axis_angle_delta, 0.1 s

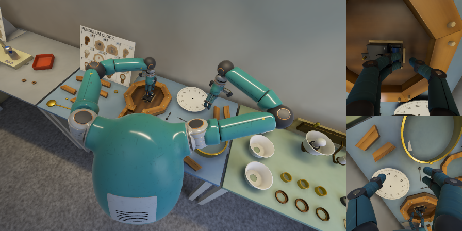R 347 -351 201, 0 0 -100, -81 59 0, 80, tips 0 -49 145, 12 48 147, -12 48 147. L 544 23 44, 2 0 -100, 93 -37 1, 17, tips 0 19 146, 12 -15 146, -12 -15 146. Base. Camera -257 -103 907, 57 -4 -82, 4 -100 7

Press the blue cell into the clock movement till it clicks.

right position: 0.0 0.0 0.0; gripper: 8.0; thumb: 0.0 0.0 0.0; index: 0.0 0.0 0.0; middle: 0.0 0.1 0.0
left position: -0.1 0.1 -1.0; rotation: 0.70 0.71 -0.01 0.3; gripper: 1.9; thumb: 0.0 0.0 -0.1; index: 0.0 -0.4 0.2; middle: 0.0 -0.3 0.2
base: 0.0 0.0 0.0
